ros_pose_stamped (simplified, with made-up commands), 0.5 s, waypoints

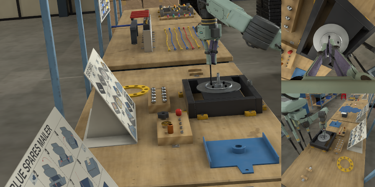R 566 -53 177, 1 3 -100, -85 -53 -2, 4. Base. Camera 797 1758 614, 4 -96 -29, -100 -1 -9
pose: {position: {x: 0.5665, y: -0.0528, z: 0.1767}, orientation: {x: -0.874, y: 0.486, z: 0.002, w: 0.015}}
gripper: {position: 0.0036}
base: {forward: 0.0000, left: 0.0000, turn_left: 0.000}

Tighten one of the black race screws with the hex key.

pose: {position: {x: 0.5710, y: -0.0555, z: 0.1766}, orientation: {x: -0.455, y: 0.891, z: -0.008, w: 0.013}}
gripper: {position: 0.0000}
